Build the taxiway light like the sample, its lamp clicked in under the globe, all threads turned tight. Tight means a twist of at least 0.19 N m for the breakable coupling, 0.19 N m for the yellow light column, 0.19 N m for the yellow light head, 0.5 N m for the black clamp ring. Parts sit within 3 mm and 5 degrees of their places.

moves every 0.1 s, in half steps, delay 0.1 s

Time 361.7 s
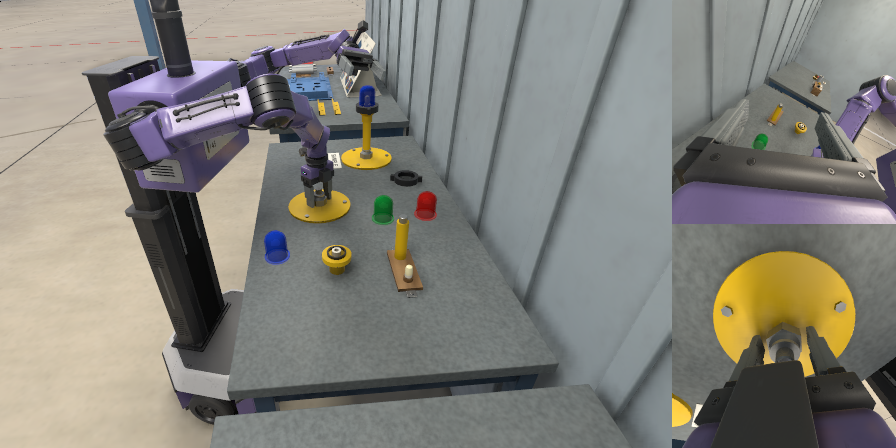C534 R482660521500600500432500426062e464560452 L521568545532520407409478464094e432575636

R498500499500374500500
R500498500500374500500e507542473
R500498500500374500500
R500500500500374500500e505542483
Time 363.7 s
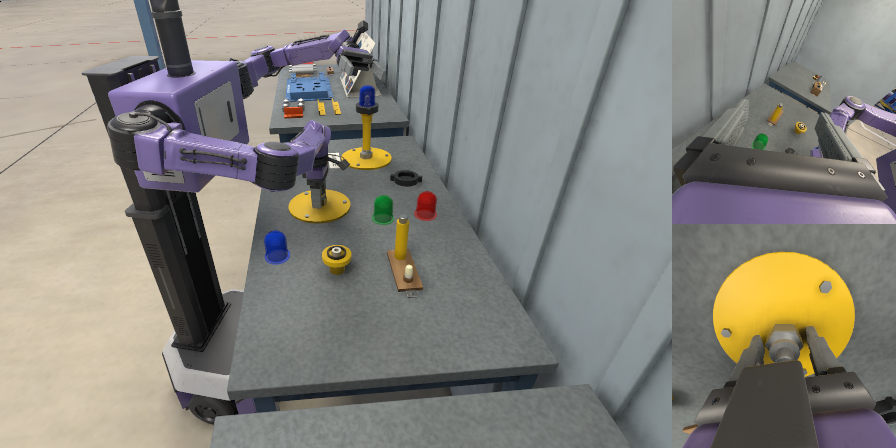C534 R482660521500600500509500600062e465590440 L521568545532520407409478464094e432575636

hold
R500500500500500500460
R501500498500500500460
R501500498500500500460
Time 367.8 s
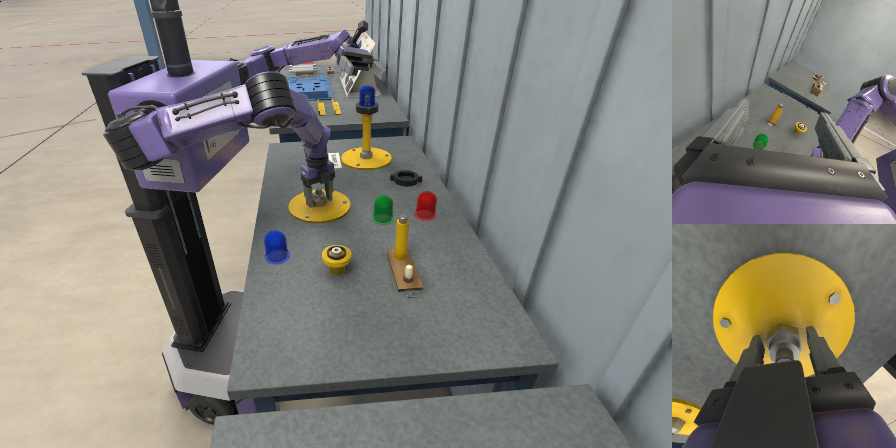C534 R482660521500600500415500447062e464558453 L521568545532520407409478464094e432575636

R500500500500410500500e509530482
R500500500500376500500e511542472
R500500500500368500500
R500502500501366498500e508544475
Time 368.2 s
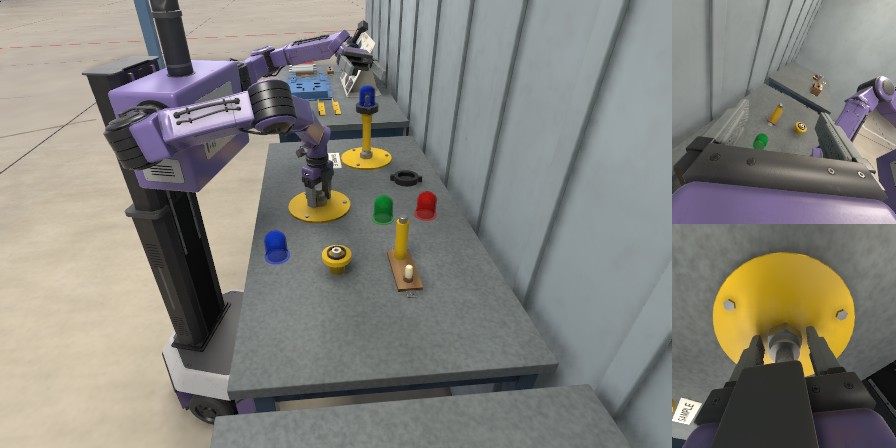C534 R482660521500600500444500417062e465562451 L521568545532520407409478464094e432575636

R500500500501366498500
R498500499500366500500e506544479
R500500500498366499500
R500500500500366500500e503546480
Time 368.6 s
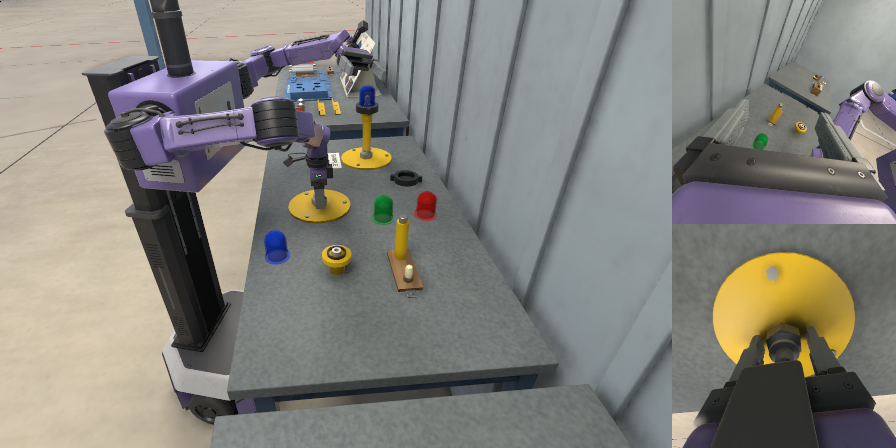C534 R482660521500600500521500402062e466569447 L521568545532520407409478464094e432575636

R500500500500366500500
R498500499500368500500e500540484
R501500498500368500500
R500500500500366500500e499536489
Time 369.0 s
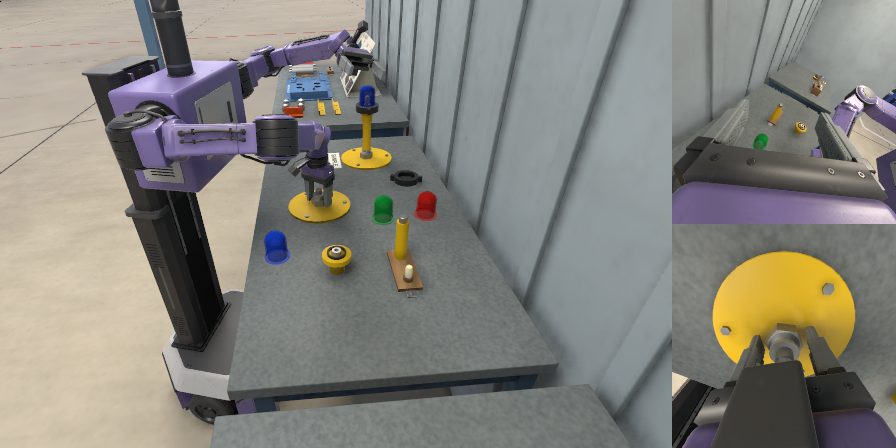C534 R482660521500600500585500447062e466576444 L521568545532520407409478464094e432575636

R500500500500366500500e497536487
R500500500501366498500
R500500500501366498500e496534491
R500502500500366500500
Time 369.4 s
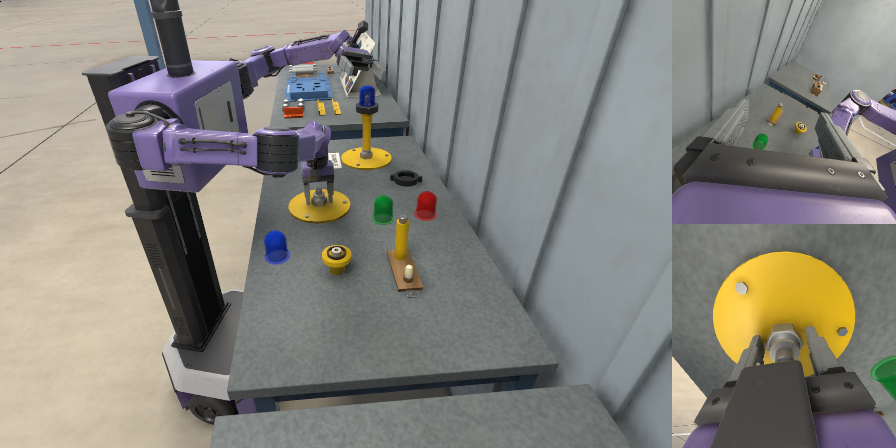C534 R482660521500600500597500524062e466582442 L521568545532520407409478464094e432575636

R498500499500366500500e495536495
R500500500500368500500
R498500499500366500500e493534494
R500500500501366498500
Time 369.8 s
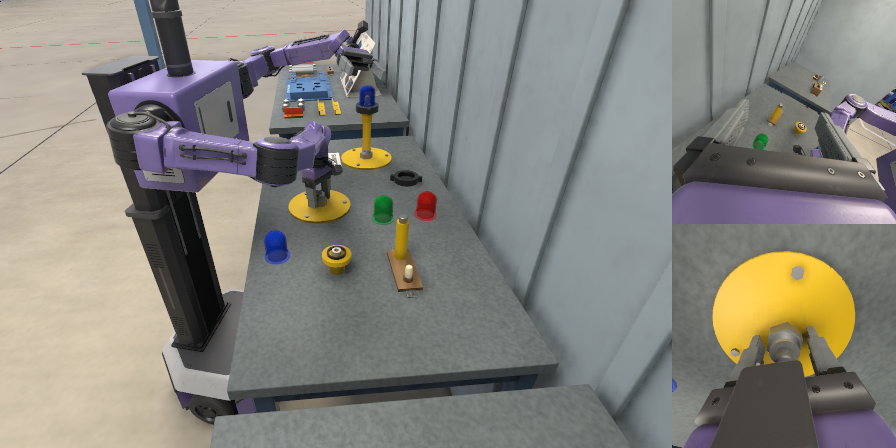C534 R482660521500600500549500587062e465588440 L521568545532520407409478464094e432575636

R500500500501366498500e493532496
R500500500500366500500
R500500500500366500500e492532498
R500500500500366500500
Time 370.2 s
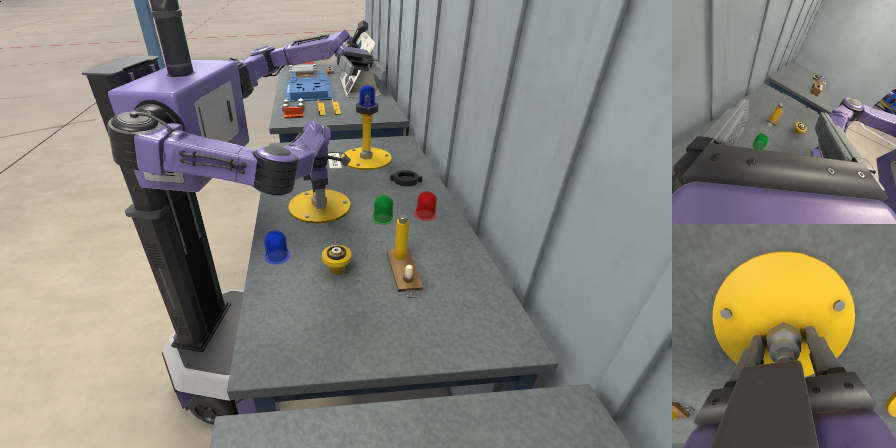C534 R482660521500600500472500596062e464592440 L521568545532520407409478464094e432575636

R500500500500374500500e492528498
R500500500500412500500
R500500500500454500500
hold
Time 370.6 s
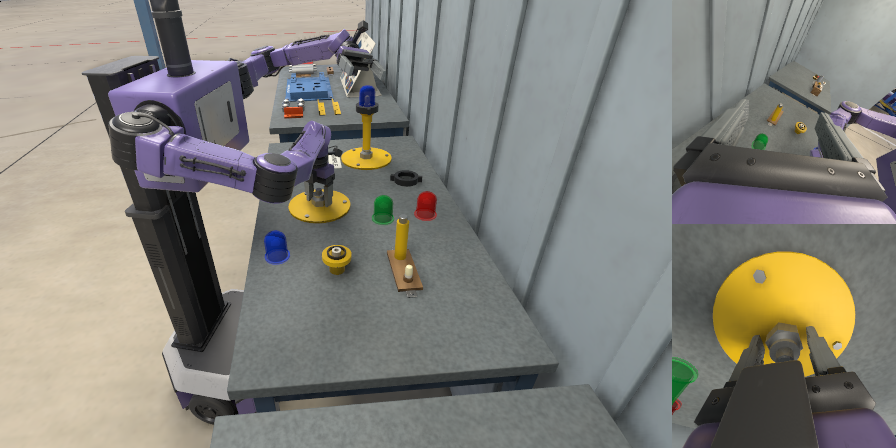C534 R482660521500600500414500552062e463597440 L521568545532520407409478464094e432575636

R500500500500498500460
R500500500500502500460
R498500499500502500460
R500500500501500498490
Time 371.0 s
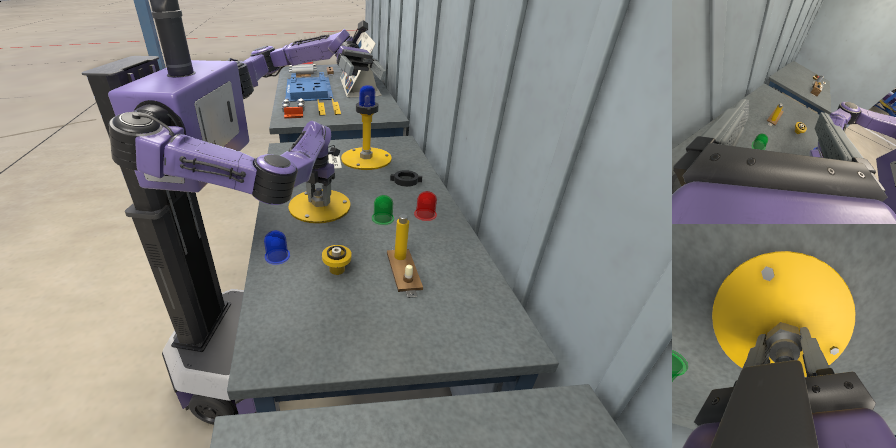C534 R482660521500600500411500546043e463597440 L521568545532520407409478464094e432575636

R500500500500500500490
R500500500500500500490
hold
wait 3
R500500500500544500500e502494501
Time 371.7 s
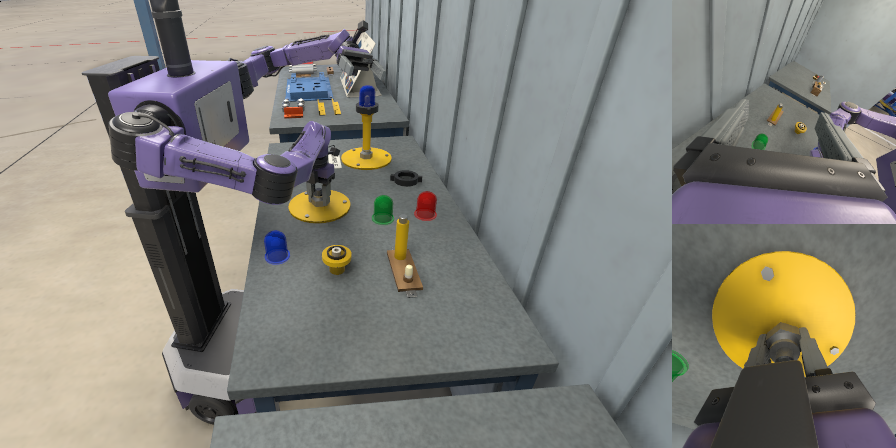C534 R482660521500600500412500547043e463597440 L521568545532520407409478464094e432575636

R500500500500588500500
R500500500500622500500e506478500
R500500500500630500500e506478502
R500500500500632500500
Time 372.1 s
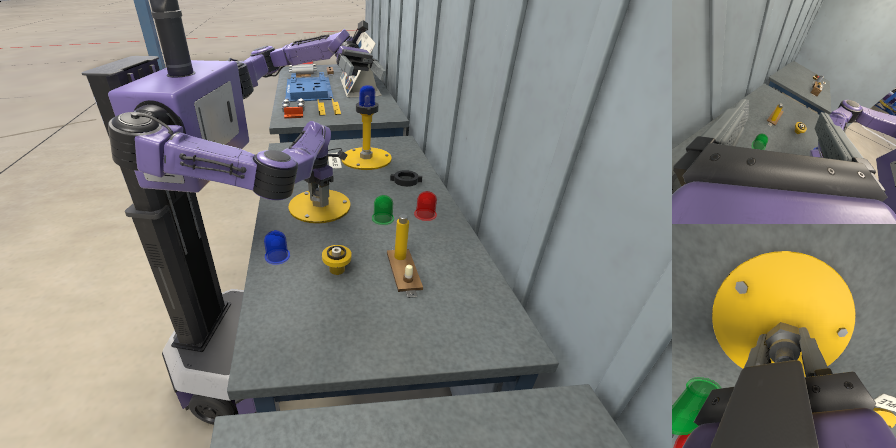C534 R482660521500600500445500583043e464594440 L521568545532520407409478464094e432575636

R500500500500632500500e506474502
R500500500500632500500
R500500500500632500500e505476503
R500500500500632500500
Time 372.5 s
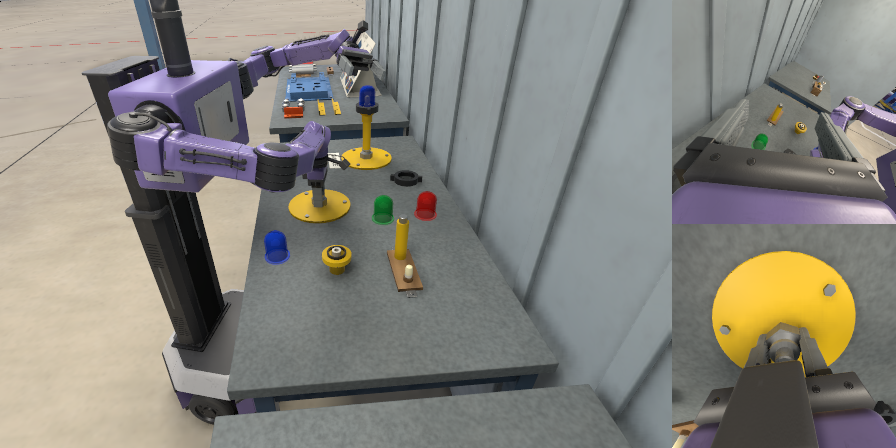C534 R482660521500600500521500598043e465590440 L521568545532520407409478464094e432575636

R500500500500632500500e505472505
R500500500500632500500e504472507
R500500500500632500500e503476505
R500500500500632500500
